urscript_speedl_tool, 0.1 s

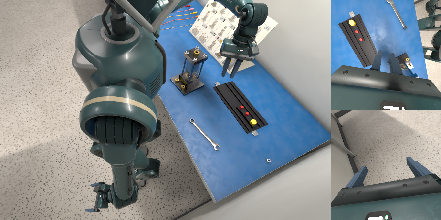R -315 1090 123, -82 57 0, 1 0 100, 110. L 283 468 486, -3 98 -21, -98 1 17, 22. Base. Camera 1568, 7 84 55, 100 -9 0

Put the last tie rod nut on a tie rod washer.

speedl(in_tool([0.000, 0.000, 0.000, 0.00, 0.00, 0.00]), a=5) # right
rq_move(0) # right
speedl(in_tool([0.142, -0.121, 0.096, 0.13, 0.31, -0.61]), a=5) # left
rq_move(204) # left
set_base([0.000, 0.000, 0.00])
